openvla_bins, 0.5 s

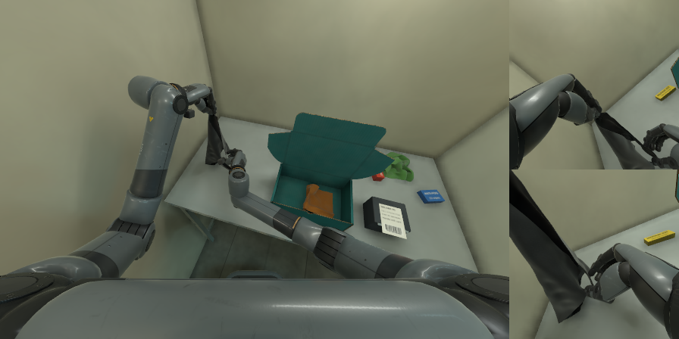R -125 -59 771, -67 -15 73, 63 -63 46, 18, tips 17 29 123, 25 64 124, 6 63 125, -14 63 121. L -153 -208 602, 18 30 94, -44 88 -19, 0, tips 15 -45 123, 24 -49 125, 6 -49 125, -13 -48 121. Base. Head 0 54. Camera 684, 0 -58 -81

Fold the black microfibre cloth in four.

128 128 128 128 128 128 8 128 134 127 128 125 127 128 126 128 128 126 128 128 128 128 128 128 128 0 128 128 128 128 128 128 128 128 128 128 128 128 128 128 128 128 128
